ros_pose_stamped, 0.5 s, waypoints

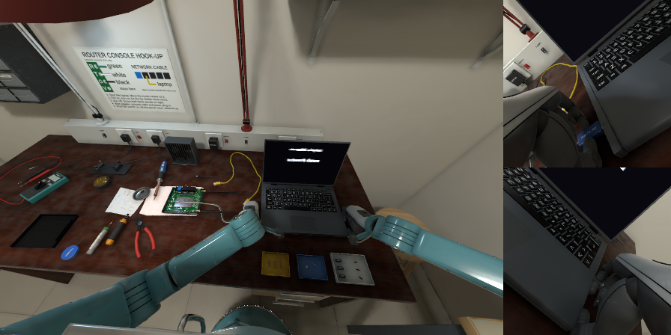R 438 -320 752, 0 0 -100, 100 -1 0, 10, tips 15 27 107, 17 68 108, 6 35 76. L 438 16 747, 1 -4 -100, -99 -11 -1, 3, tips 16 -32 107, 18 -60 109, 5 -41 64. Base. Head 3 47. Camera 156 5 1342, 68 4 -73, 6 -100 0
right_pose: {position: {x: 0.4382, y: -0.3201, z: 0.7516}, orientation: {x: 0.711, y: 0.703, z: -0.001, w: 0.002}}
right_gripper: {position: 0.0097}
right_thumb: {thumb_x: 0.0153, thumb_y: 0.0268, thumb_z: 0.1068}
right_index: {index_x: 0.0171, index_y: 0.0682, index_z: 0.1077}
right_middle: {middle_x: 0.0060, middle_y: 0.0348, middle_z: 0.0760}
left_pose: {position: {x: 0.4384, y: 0.0156, z: 0.7473}, orientation: {x: 0.743, y: -0.669, z: 0.016, w: 0.010}}
left_gripper: {position: 0.0034}
left_thumb: {thumb_x: 0.0156, thumb_y: -0.0321, thumb_z: 0.1068}
left_index: {index_x: 0.0183, index_y: -0.0603, index_z: 0.1089}
left_middle: {middle_x: 0.0055, middle_y: -0.0407, middle_z: 0.0638}
base: {forward: 0.0000, left: 0.0000, turn_left: 0.000}
head: {pan: 0.060, tilt: 0.815}

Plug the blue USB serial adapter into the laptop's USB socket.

right_pose: {position: {x: 0.4383, y: -0.3173, z: 0.7516}, orientation: {x: 0.707, y: 0.707, z: 0.000, w: 0.001}}
right_gripper: {position: 0.0106}
right_thumb: {thumb_x: 0.0168, thumb_y: 0.0269, thumb_z: 0.1061}
right_index: {index_x: 0.0170, index_y: 0.0676, index_z: 0.1076}
right_middle: {middle_x: 0.0060, middle_y: 0.0350, middle_z: 0.0753}
left_pose: {position: {x: 0.4401, y: 0.0062, z: 0.7494}, orientation: {x: 0.739, y: -0.673, z: 0.017, w: 0.011}}
left_gripper: {position: 0.0000}
left_thumb: {thumb_x: 0.0196, thumb_y: -0.0497, thumb_z: 0.0966}
left_index: {index_x: 0.0217, index_y: -0.0428, index_z: 0.0974}
left_middle: {middle_x: 0.0055, middle_y: -0.0406, middle_z: 0.0637}
base: {forward: 0.0001, left: 0.0004, turn_left: 0.000}
head: {pan: 0.058, tilt: 0.815}
